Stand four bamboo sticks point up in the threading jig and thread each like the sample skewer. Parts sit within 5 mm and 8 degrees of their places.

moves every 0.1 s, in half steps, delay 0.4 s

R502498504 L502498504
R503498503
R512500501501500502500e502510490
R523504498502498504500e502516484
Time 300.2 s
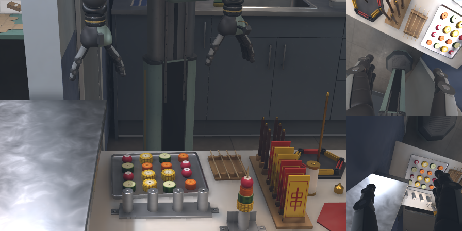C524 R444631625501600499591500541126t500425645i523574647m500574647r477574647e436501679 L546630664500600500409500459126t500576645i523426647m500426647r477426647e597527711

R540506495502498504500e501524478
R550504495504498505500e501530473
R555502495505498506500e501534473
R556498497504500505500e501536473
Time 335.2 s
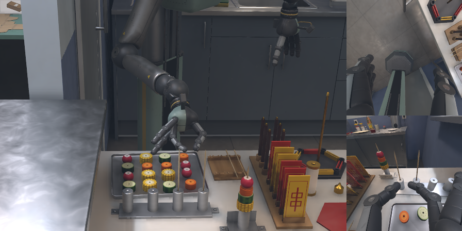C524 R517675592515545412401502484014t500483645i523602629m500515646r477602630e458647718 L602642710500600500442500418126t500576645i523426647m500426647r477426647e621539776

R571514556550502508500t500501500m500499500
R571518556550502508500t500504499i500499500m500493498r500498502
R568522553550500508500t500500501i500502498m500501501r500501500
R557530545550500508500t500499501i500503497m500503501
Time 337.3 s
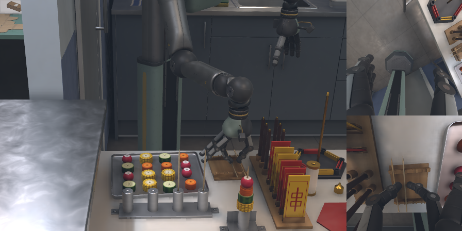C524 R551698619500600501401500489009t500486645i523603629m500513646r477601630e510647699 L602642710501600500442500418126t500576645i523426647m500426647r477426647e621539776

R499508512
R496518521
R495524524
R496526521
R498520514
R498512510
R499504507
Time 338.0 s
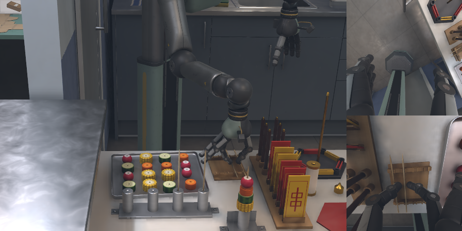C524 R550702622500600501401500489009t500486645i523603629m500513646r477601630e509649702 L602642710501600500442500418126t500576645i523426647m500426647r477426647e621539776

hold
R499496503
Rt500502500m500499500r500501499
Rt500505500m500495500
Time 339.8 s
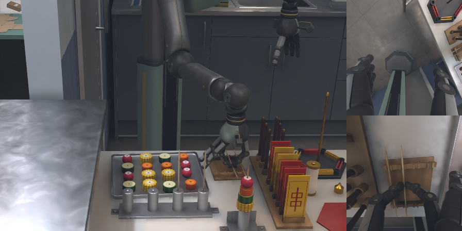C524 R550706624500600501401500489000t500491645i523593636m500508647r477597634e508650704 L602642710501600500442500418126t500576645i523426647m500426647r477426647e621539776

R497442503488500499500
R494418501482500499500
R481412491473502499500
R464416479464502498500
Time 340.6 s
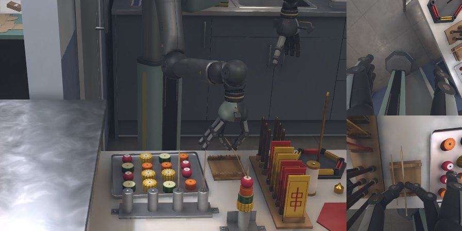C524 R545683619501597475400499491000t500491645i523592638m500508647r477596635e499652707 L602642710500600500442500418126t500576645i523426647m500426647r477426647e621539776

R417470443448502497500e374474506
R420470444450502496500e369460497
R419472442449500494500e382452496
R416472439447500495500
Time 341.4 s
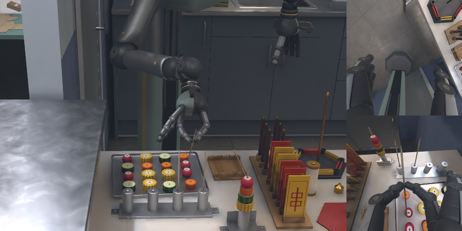C524 R509668592504553415400499494000t500491645i523592638m500508647r477596635e452642711 L602642710501600500442500418126t500576645i523426647m500426647r477426647e621539776

R438484436455500496500e515504480
R454490437462500497500e532510468
R475498450473500499500e537512466
R493502464484500498500e533508470
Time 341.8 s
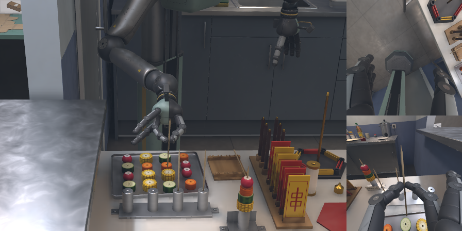C524 R492663578504518402400499496000t500491645i523592638m500508647r477596635e445639712 L602642710501600500442500418126t500576645i523426647m500426647r477426647e621539776

R499500483
R500498496497502499500
R498498501
hold
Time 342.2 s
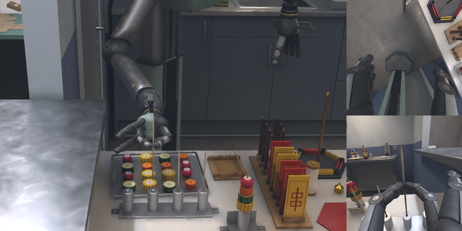C524 R487662567505501400400500495000t500491645i523592638m500508647r477596635e451640705 L602642710501600500442500418126t500576645i523426647m500426647r477426647e621539776

hold
hold
hold
hold
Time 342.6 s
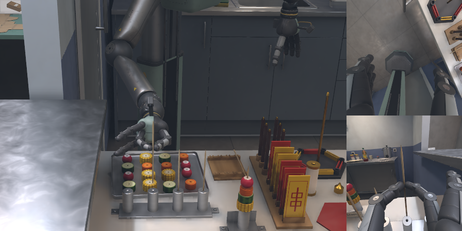C524 R487663566504500400400500496000t500491645i523592638m500508647r477596635e453641704 L602642710501600500442500418126t500576645i523426647m500426647r477426647e621539776

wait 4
R501504502
R501512502498498501500
R501516502
R502516504
R500512504
R499510503
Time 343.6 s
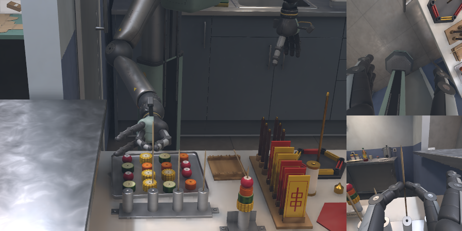C524 R487664566504500400400500496000t500491645i523592638m500508647r477596635e453641704 L602642710501600500442500418126t500576645i523426647m500426647r477426647e621539776

R499508503
R499510503
R499512503
R501518502
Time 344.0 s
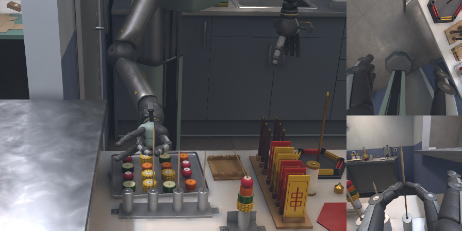C524 R487667566505500400400499495000t500491645i523592638m500508647r477596635e455642704 L602642710501600500442500418126t500576645i523426647m500426647r477426647e621539776

R499530503
R499540503
R500544504
R502544504
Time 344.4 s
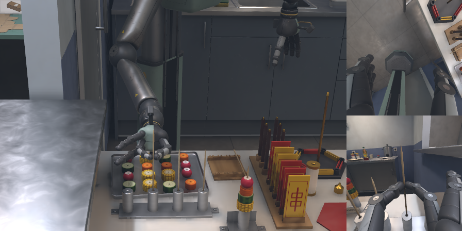C524 R487670566505500400400499495000t500491645i523592638m500508647r477596635e457643704 L602642710501600500442500418126t500576645i523426647m500426647r477426647e621539776

R501532502
R499516503
R499506503
hold
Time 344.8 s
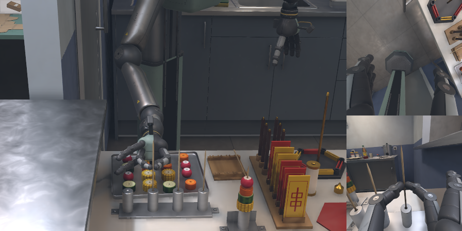C524 R487681566505500400400499495000t500491645i523592638m500508647r477596635e463645703 L602642710501600500442500418126t500576645i523426647m500426647r477426647e621539776

hold
hold
Rt500502500m500497499
Rt500501500m500499500
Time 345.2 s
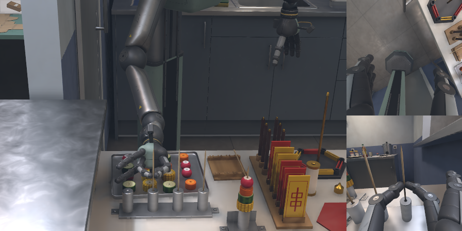C524 R488684566505500400400499495000t500491645i523592638m500508647r477596635e465645702 L602642710501600500442500418126t500576645i523426647m500426647r477426647e621539776

Rt500499500m500501500
hold
R498496505t500499499m500501499
R498496510502500499500t500498500m500501500e491496500
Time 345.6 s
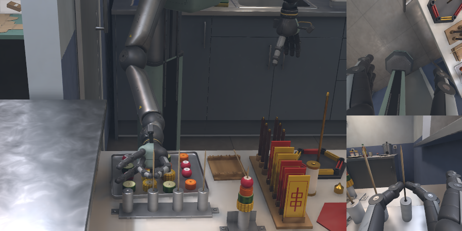C524 R488684566505500400400499495001t500490646i523592638m500508647r477596635e465645702 L602642710501600500442500418126t500576645i523426647m500426647r477426647e621539776

R498492521t500495500i500501500m500505500e483498510
R502486534502500499500t500494500i500506496m500506500r500503497e476500524
R512486552506500499500i500508494r500505496
R524486564513500501500r500504496
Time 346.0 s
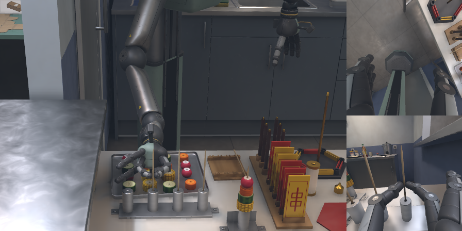C524 R487684567505501400400500495004t500489645i523592638m500510647r477596635e464645702 L602642710501600500442500418126t500576645i523426647m500426647r477426647e621539776

R547490566525498502500i500505496
R569498566536496502500i500504497r500504496e473496532
R584506561544496500500r500503498e488498516
R592508559547496501500t500502500i500502498m500498500r500506495e506504504
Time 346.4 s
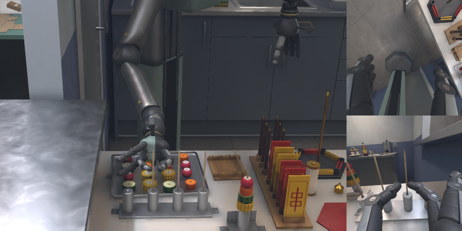C524 R491682578505509400400500495014t500483645i523599632m500515647r477598633e457645711 L602642710501600500442500418126t500576645i523426647m500426647r477426647e621539776

R594508559549496502500t500503499i500501499m500496499e522510495
R594512559551496501500t500506498i500497502m500491497r500501499e534514487
R593512557551496501500t500501500i500501500m500499500r500501499e550518484
R592510558548496500500r500501499e569524487
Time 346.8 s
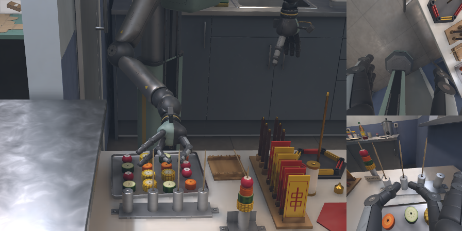C524 R510684591507540409400501493013t500484645i523602630m500515647r477601631e454645716 L602642710501600500442500418126t500576645i523426647m500426647r477426647e621539776

R593510557548496500500e593528491
R593512557551494501500e617530496
R590512554551494501500
R585514552550496499500
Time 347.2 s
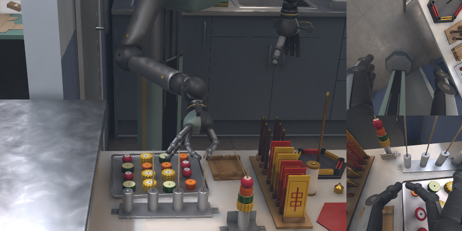C524 R528687602509567427400504491008t500486644i523601630m500512646r477602630e464649714 L602642710501600500442500418126t500576645i523426647m500426647r477426647e621539776

R572518542550496499500
R554520533550494499500
R533522520548494498500
R515522509541496499500
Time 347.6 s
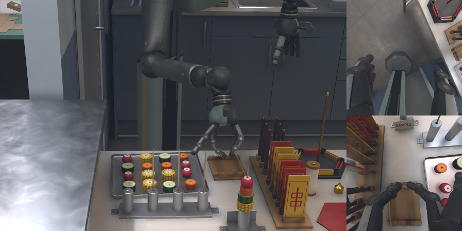C524 R550692616512591461401508490009t500486645i523602629m500513646r477602629e490654713 L602642710501600500442500418126t500576645i523426647m500426647r477426647e621539776

R505518502532496499500
R501512502522498499500
R498506501511500500500
R498500501504500500500
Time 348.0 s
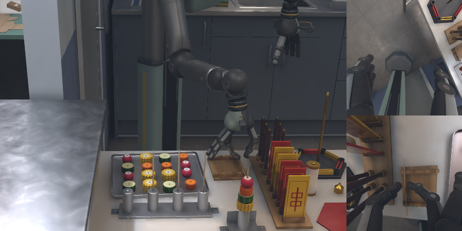C524 R557696620514599491401513489009t500486645i523602629m500513646r477603629e513650708 L602642710501600500442500418126t500576645i523426647m500426647r477426647e621539776

hold
hold
hold
hold
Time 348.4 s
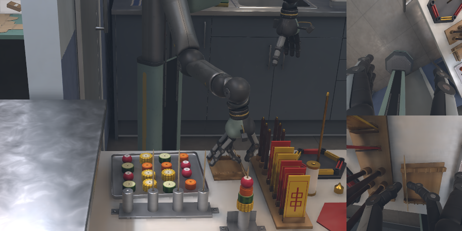C524 R558698620515599503402515490009t500486645i523602629m500513646r477603629e517647703 L602642710501600500442500418126t500576645i523426647m500426647r477426647e621539776

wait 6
R496508521
R492518541
R493524549
R494526544499500503500
R495522533
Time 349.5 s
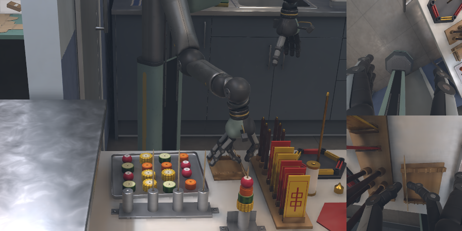C524 R557699620514599502402515490009t500486645i523602629m500513646r477603629e517648705 L602642710501600500442500418126t500576645i523426647m500426647r477426647e621539776

R496514520
R500504509
hold
hold
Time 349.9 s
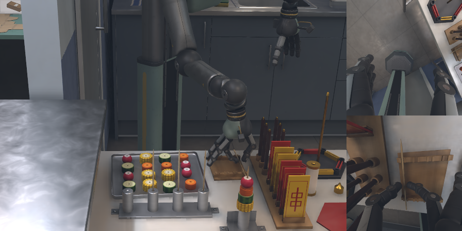C524 R556705630513599502401513490009t500486645i523602629m500513646r477603629e513651713 L602642710501600500442500418126t500576645i523426647m500426647r477426647e621539776

Rt500501500m500499500
Rt500505500m500496500
hold
Rt500505500m500495500
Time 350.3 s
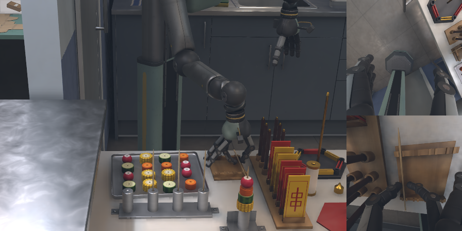C524 R556706631513599502401513490009t500486645i523602629m500513646r477603629e513651713 L602642710501600500442500418126t500576645i523426647m500426647r477426647e621539776

Rt500505500m500495500
Rt500499500m500498500
Rt500503499i500498502m500496498r500498502
Rt500503498i500496504m500495497r500496503
Rt500505498i500495505m500495498r500495504
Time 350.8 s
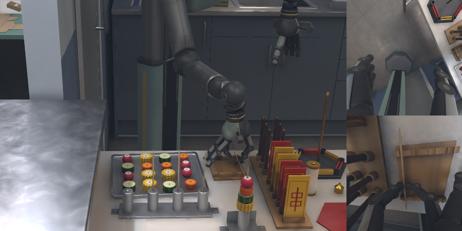C524 R556706631513599502401513490001t500490645i523602629m500509647r477603629e513651713 L602642710501600500442500418126t500576645i523426647m500426647r477426647e621539776

Ri500494505r500495504
Ri500497502r500494505
Ri500498501r500494504
Ri500497502r500496502
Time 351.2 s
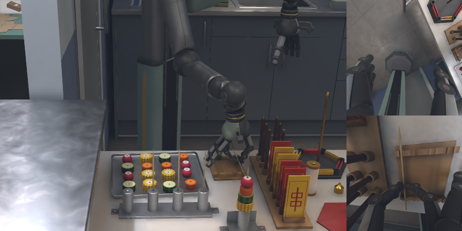C524 R556706631513599502401513490000t500490645i523600632m500508646r477599632e513651713 L602642710501600500442500418126t500576645i523426647m500426647r477426647e621539776

Ri500495503r500498501
hold
R501496502499500498500r500499501
R501488502
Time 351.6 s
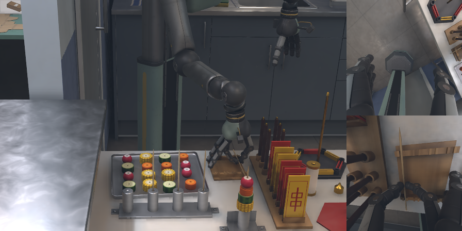C524 R556706631513599502401513490000t500491645i523595635m500508647r477592637e513651713 L602642710501600500442500418126t500576645i523426647m500426647r477426647e621539776

R500476504497504499500
R499462503491514500500
R496452500483520501500
R483446492473522499500
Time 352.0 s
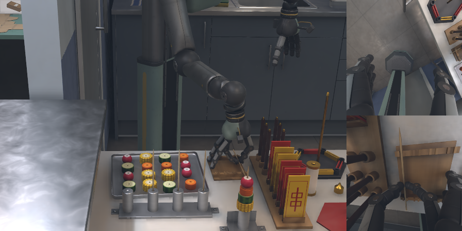C524 R556704631514599502402514490000t500491645i523591638m500508647r477591638e514651714 L602642710501600500442500418126t500576645i523426647m500426647r477426647e621539776

R468448483466522498500
R447454465460516498500
R428460447456508500500
R415466437452502502500
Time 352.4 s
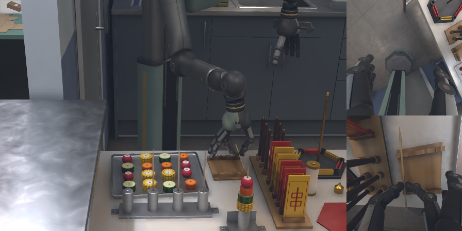C524 R554696629513598488401514501000t500491645i523591638m500508647r477591638e507653717 L602642710500600500442500418126t500576645i523426647m500426647r477426647e621539776

R408468432451500502500e391494505
R408470432449498503500
R408470432449498503500
R406472432449498503500
